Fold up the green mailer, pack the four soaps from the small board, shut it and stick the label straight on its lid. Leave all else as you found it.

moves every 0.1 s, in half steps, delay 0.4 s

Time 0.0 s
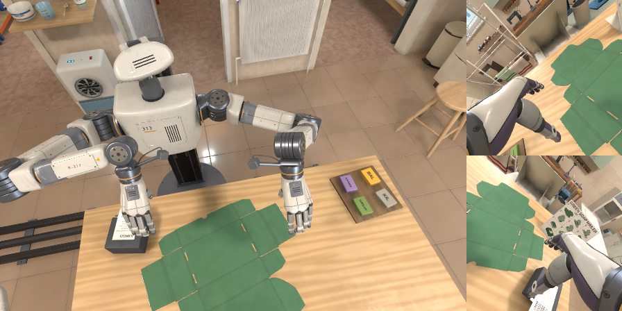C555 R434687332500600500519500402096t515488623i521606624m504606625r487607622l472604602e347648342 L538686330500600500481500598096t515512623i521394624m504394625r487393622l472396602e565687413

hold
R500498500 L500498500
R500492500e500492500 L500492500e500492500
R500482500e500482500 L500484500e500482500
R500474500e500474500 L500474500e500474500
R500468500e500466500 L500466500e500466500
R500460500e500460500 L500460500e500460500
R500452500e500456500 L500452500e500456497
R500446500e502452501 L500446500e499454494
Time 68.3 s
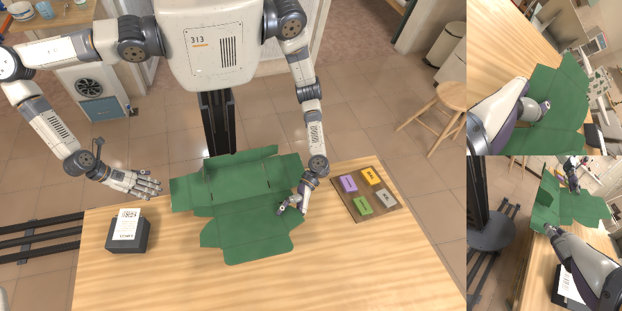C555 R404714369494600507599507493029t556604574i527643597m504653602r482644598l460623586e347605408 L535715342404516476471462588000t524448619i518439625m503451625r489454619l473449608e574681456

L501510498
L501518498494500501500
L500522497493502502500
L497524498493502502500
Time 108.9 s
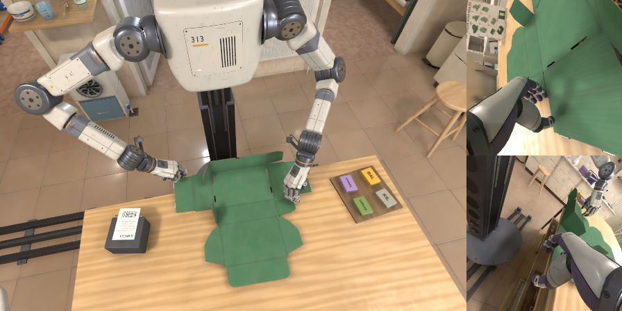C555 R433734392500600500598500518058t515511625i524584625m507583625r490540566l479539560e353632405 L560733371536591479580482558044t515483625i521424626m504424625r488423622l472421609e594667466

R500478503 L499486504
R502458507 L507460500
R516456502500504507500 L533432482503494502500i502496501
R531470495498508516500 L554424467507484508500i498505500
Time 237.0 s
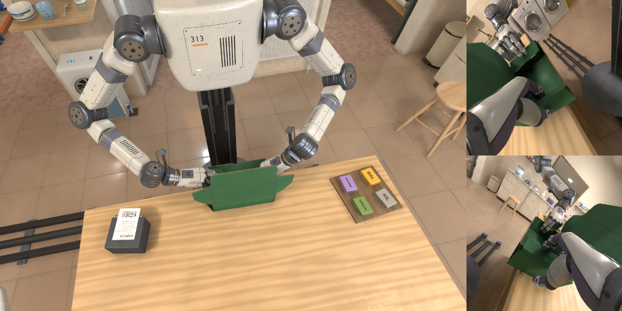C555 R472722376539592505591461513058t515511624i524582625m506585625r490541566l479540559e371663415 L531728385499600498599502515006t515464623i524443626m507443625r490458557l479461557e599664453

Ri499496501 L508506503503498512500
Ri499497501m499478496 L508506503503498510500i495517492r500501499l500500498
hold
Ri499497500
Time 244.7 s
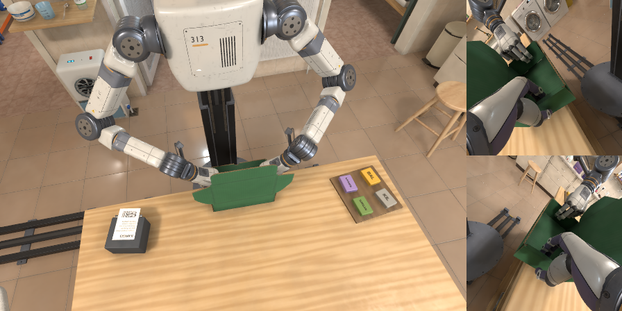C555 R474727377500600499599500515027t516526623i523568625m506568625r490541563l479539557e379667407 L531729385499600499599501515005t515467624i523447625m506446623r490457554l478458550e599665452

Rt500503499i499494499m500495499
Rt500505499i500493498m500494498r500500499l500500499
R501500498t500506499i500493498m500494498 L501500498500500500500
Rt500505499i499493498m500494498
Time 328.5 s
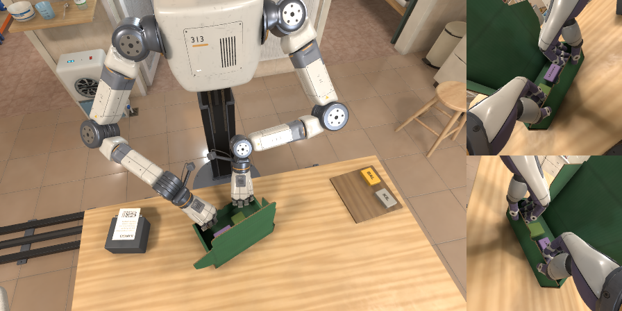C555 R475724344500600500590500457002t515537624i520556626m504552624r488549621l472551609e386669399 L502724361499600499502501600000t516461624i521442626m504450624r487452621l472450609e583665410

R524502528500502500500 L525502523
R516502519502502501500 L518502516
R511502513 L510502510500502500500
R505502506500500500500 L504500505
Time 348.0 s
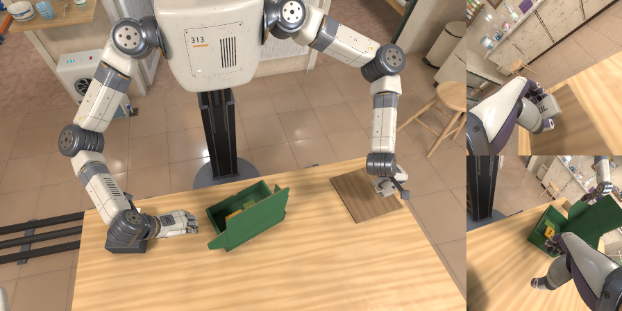C555 R452706327500600500588500548070t515504625i521590625m504589626r488590622l473592608e384652375 L629714366501600500403501474043t515487624i521429625m504429625r488425621l472434609e619632434

L375484552502544501500e501498508
L372488540502550501500
L370492519500556500500
L364498510502562501500
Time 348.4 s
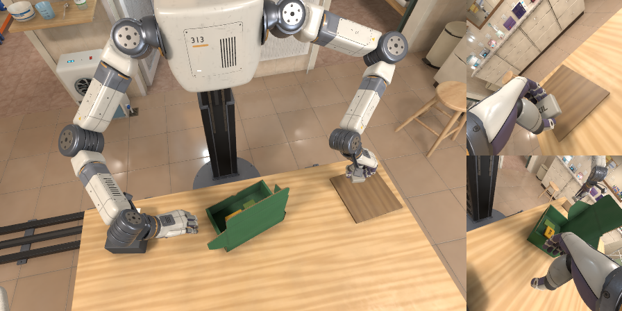C555 R452706326500600500588500548070t515504625i521590625m504589626r488590622l473592608e384652375 L605710378501600500400501502043t515487624i521429625m504429625r488425621l472434609e621629442

L364496502500566503500
L394496502499552502500
L446498503500526500500e488518479
Lt500484498r500501500
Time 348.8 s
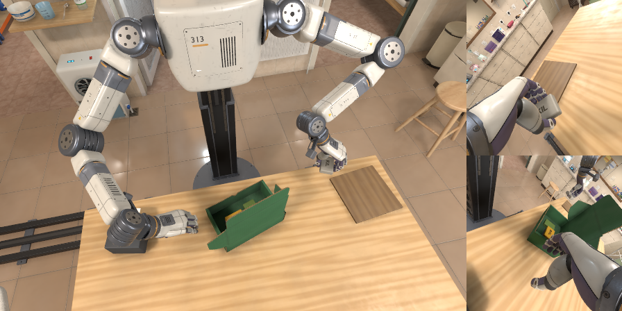C555 R452706327500600500588500548070t515504625i521590625m504589626r488590622l473592608e384652375 L578708383501600500408501540043t515487624i521429625m504429625r488425621l472434609e619634439

hold
hold
L500500500499500502500
hold
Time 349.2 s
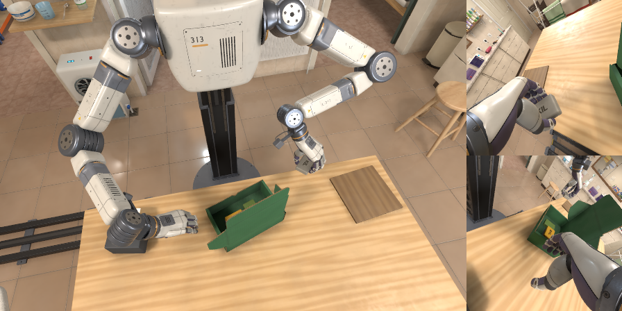C555 R452706327500600500588500548070t515504625i521590625m504589626r488590622l473592608e384652375 L564708384501600500420501560043t515487624i521429625m504429625r488425621l472434609e616639434

R503498492508508499500 L474500498500514500500
R511496478522524494500 L429502495500538500500
R518494469533536489500 L393504494500554500500
R519494464537540487500 L380504491500558500500e459544445
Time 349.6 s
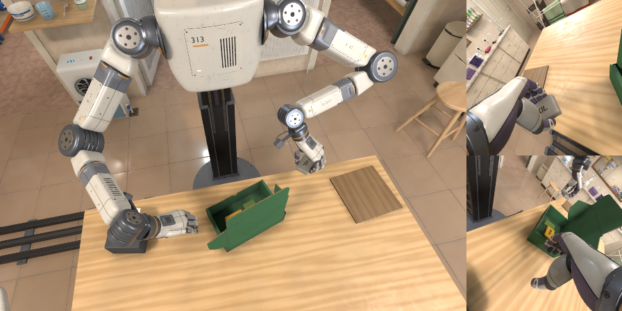C555 R452706326500600500588500548070t515504625i521590625m504589626r488590622l473592608e384652375 L565708384500600500420500560043t515487624i521429625m504429625r488426621l472434609e616639435

R519494464539542487500 L380502481500548500500e446546431
R518494466539542487500 L386502466500528500500e428554422
R519496467538542488500 L388502453e412560421
R518496466538542488500 L390500447e403554422
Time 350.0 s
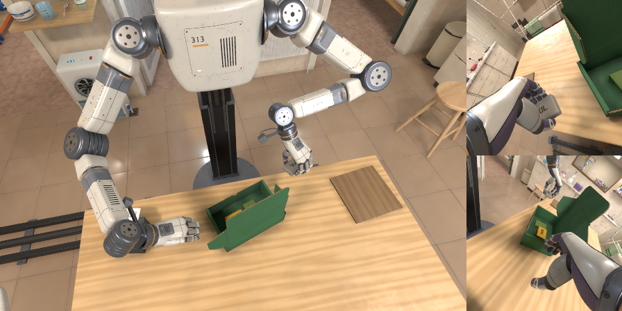C555 R456705322508598519595487527070t515504625i521590625m504589626r488590622l473592608e390653372 L546708382500600500443500582043t515487624i521429625m504429625r488426621l472434609e610646427

R518496466538542488500 L394500442e402542428
R518496469537540487500 L402502438e404530435
R520496470537540487500 L434504424e432510448
R517496470538542488500 L488508407e479488465
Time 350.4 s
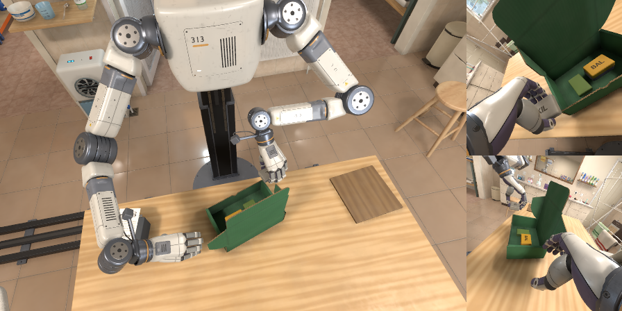C555 R460703316525588541597476492070t515504625i521590625m504589626r488590622l473592608e397655369 L523709374500600500454500589043t515487624i521429625m504429625r488426621l472434609e593658411

R517498470537542490500 L523532411499502502500e508484486
R520498470538542488500 L528570438e506500505
R520496473537540487500 L517588470e497514515
R517496473537540487500 L507576490e492516514
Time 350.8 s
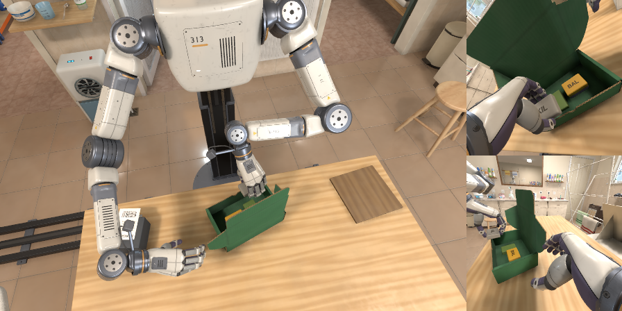C555 R464702310546572553587475459070t515504625i521590625m504589626r488590622l473592608e402657368 L510710358501600500453500588043t515487624i521429625m504429625r488426621l472434609e580660400

R514498473538542488500 L503554500
R517498473538542488500 L500534503
R530502462533536489500 L502520501
R551512441523526492500 L502508501
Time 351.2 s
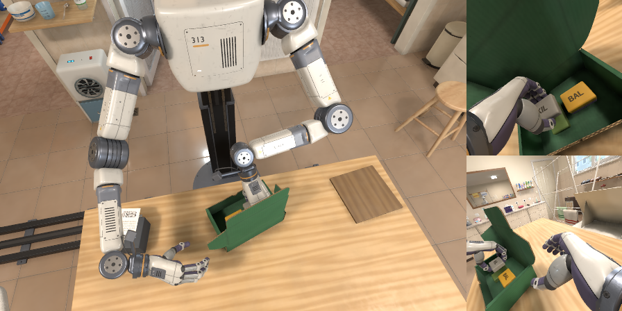C555 R469700304566552553569484430070t515504625i521590625m504589626r488590622l473592608e404660370 L514724349500600500454500589043t515487624i521429625m504429625r488426621l472434609e579662401

R553516442512514497500 Lm500508497r500501500
R532510466
hold
hold
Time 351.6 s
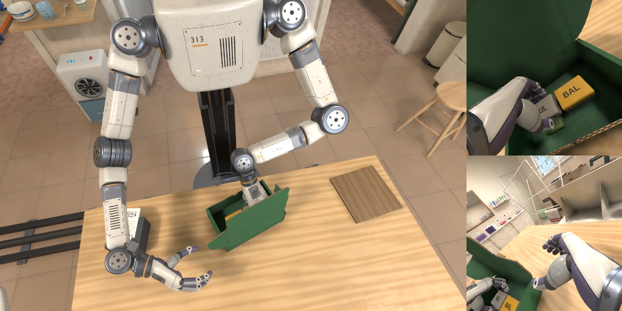C555 R476701295582535545549498413070t515504625i521590625m504589626r488590622l473592608e409662370 L514729350500600500454500589043t515487624i521429625m504429625r488426621l472434609e579663402

hold
hold
hold
R503500500
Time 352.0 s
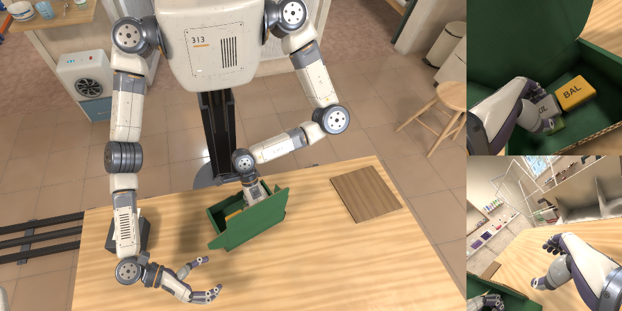C555 R480702291583534544547500412070t515504625i521590625m504589626r488590622l473592608e415659366 L514729349500600500454500589043t515487624i521429625m504429625r488427621l472434609e579663402

R503500500 L500500500
L500500500
hold
hold
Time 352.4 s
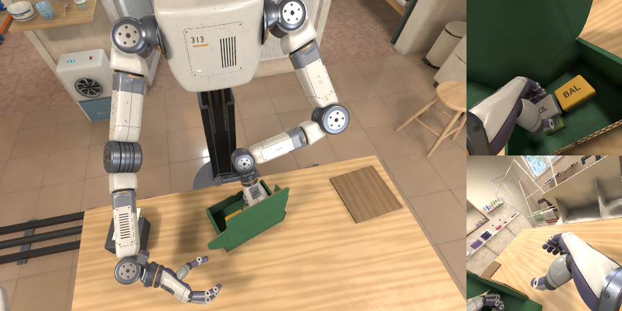C555 R480702291583535544547500412070t515504625i521590625m504589626r488590622l473592608e415660366 L514729349500600500454500589043t515487624i521429625m504429625r488427621l472434609e579663402

R519500509 L501506498t501476496i499513497m501509497r500502500
R536498519 L500512500t502470494i499516496m501511497r500503500
R544500525 L500512503t502469494
R538500526500498500500 L500512503t501469493r500503500
R514502535 L502512501502500501500m500511496
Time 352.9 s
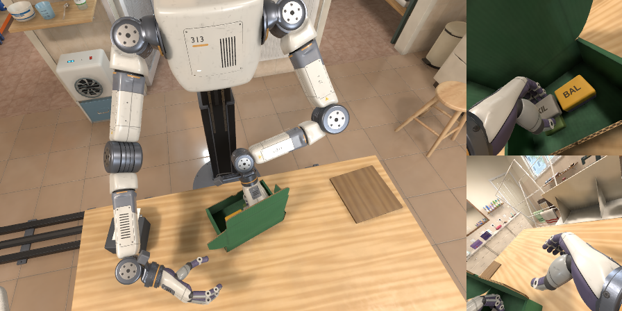C555 R481702291583535544547500412070t515504625i521590625m504589626r488590622l473592608e415660367 L514730349500600500454500589043t515487624i521429625m504429625r488427621l472434609e579663402

R487502545
R475504548e443520547 Lr500504499
R480504547501500498500
R490504545 L502512501
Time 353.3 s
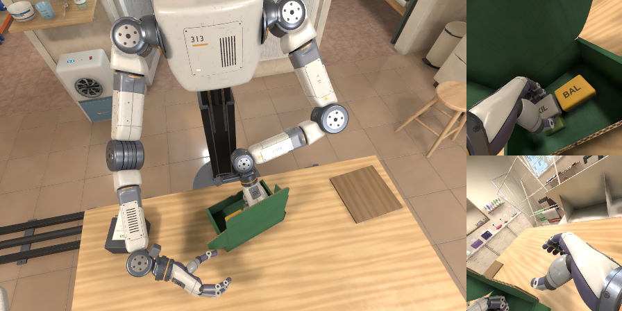C555 R488701297582535545548500412070t515504625i521590625m504589626r488590622l473592608e413664372 L514730349501600499454501589042t515487624i520429625m505429625r488429622l472434609e578663402

R500506544
R507504545t501495499
R514502545
R522494541t503492499
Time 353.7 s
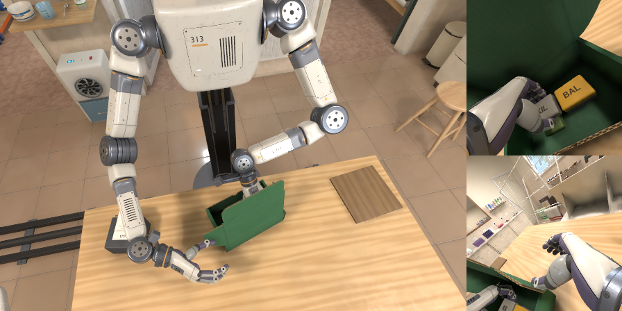C555 R484702306583534544548500412067t514507625i521590625m504589626r488590622l473592608e403668380 L514730349501600500454501589042t515487624i520429625m504430625r487430621l472435609e578663402

R527488534t503491500
R522490521t503492500
hold
Rt502498500
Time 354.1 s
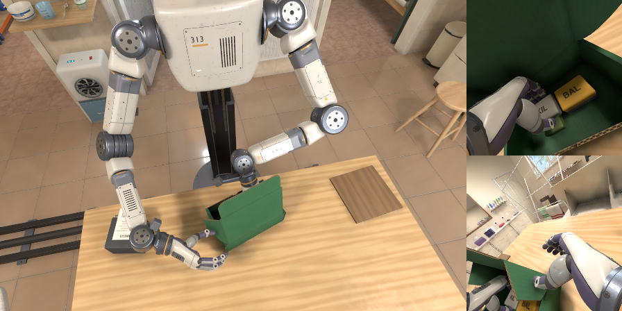C555 R485702315583534545548500412066t513509624i521590625m504589626r488590622l473592608e399670387 L514730349501600500454501589042t515487624i520430625m504430625r487430621l472435609e578663402

hold
Rt502500500
R506496502t500506501i500493501m500495500r500495500l500495501
R515488506
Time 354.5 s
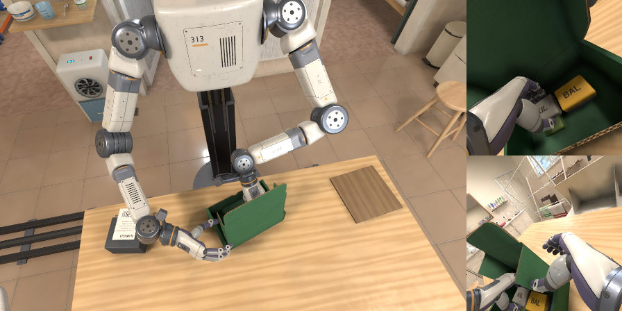C555 R488701319582534545548500412074t515500624i521590625m504589626r488590622l473592608e398671388 L514730349501600500454501589042t515487624i520430625m504430625r487430621l472435609e578663402

R520486510t499506500i500494500m500495500r500495500l500495500
R521486513502502497500i500496500m500495500r500495500l500496500
R517490515504502495500t501503500i500495500m500495500r500495500l500496500
R515490513505502494500t502505500i500495500m500495500r500495500l500495500
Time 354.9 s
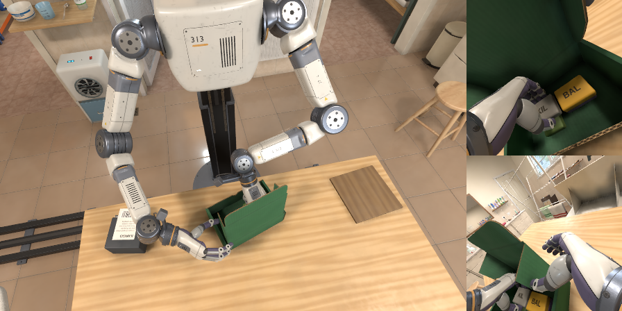C555 R489699319583534545548500412066t515504625i521584626m504585626r488586622l473587609e398671388 L514730349501600500454501589042t515487624i520430625m504430625r487430621l472435609e578663402

R513490509503500492500i500495500m500495500r500495500l500496500
R515488506504500491500t501505500i500495500m500495500r500495500l500496500
R515488506505500489500t501505500i500495500m500495500r500495500l500495500e506504502
R515488506505500489500t501505500i500500499m500494500r500495500
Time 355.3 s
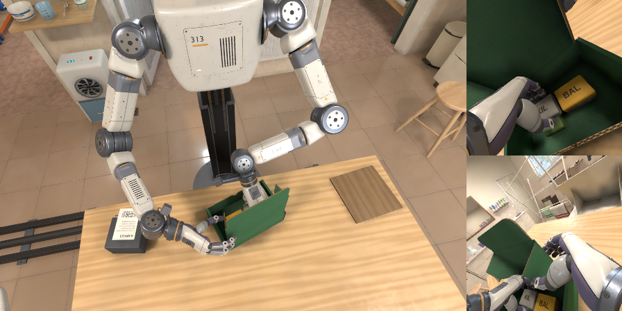C555 R493697322584531545547500412055t514508624i521578626m504579626r488580622l473582609e397672390 L514730349501600500454501589042t515487624i520430625m504430625r487430621l472435609e578663402

R512490507507500490500t502500500i500501500m500494500r500495500l500496500 Lt500469493
R511490505507500490500t502507499i500495499m500498499r500494500l500494500
R509492504505500489500t503522497i500487498m500496498r500496500
R510492503505500489500t504535492i499481496m500493497r500496499
